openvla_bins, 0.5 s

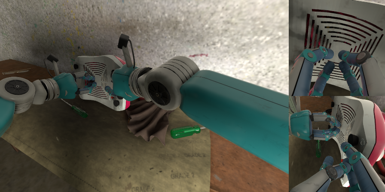R -89 -38 393, -63 -8 77, 69 41 60, 0, tips 0 20 112, 18 0 130, 0 24 131, -18 0 130. L -194 -52 513, 53 -24 81, 44 -74 -51, 13, tips 0 12 123, 16 0 123, 0 -14 123, -13 0 123. Head 26 31. Camera 327, 0 -85 -52

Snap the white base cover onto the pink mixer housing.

128 128 128 128 128 128 0 128 128 128 128 128 128 128 128 128 128 128 128 137 125 137 128 128 128 0 128 122 128 123 128 128 128 134 128 134 128 128 128 128
